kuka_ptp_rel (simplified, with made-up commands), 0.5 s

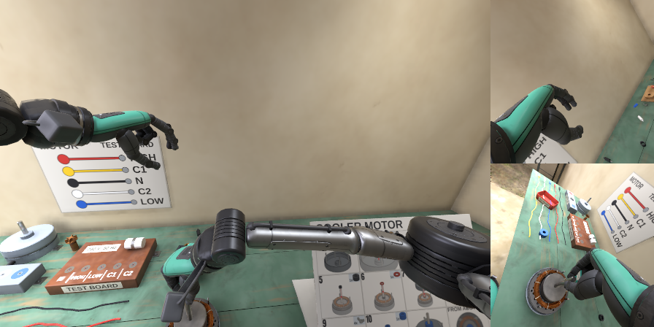R joints 83 28 -84 116 62 -62 31, 388 93 967, 0 0 -100, 50 87 0, 0, tips 16 36 124, 16 56 126, 7 45 63, -10 43 56, -22 42 51. L joints 85 67 -51 119 78 -50 22, 520 137 1239, 46 -33 -83, -68 47 -56, 41, tips 15 -19 124, 23 -75 125, 6 -74 125, -10 -40 66, -22 -39 60. Torso joints 273. Base. Camera 138 -8 1365, 92 -9 -37, -9 -100 1

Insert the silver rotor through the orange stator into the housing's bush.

R: PTP_REL {A1 -0.69, A2 0.14, A3 -0.46, A4 -0.06, A5 -0.87, A6 0.51, A7 -0.03}
L: GRIP(40.7)
